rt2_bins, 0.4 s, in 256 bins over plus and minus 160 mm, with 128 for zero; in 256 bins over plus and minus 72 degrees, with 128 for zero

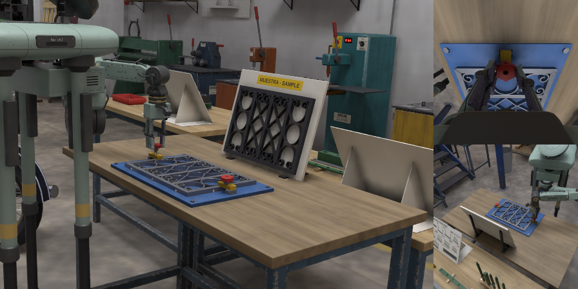R 514 -40 920, -1 0 -100, 97 -25 -1, 37. Base. Camera -885 -1420 1359, 77 60 -22, 63 -78 4

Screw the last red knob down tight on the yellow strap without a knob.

0 128 128 122 128 128 128 252 128 128 128
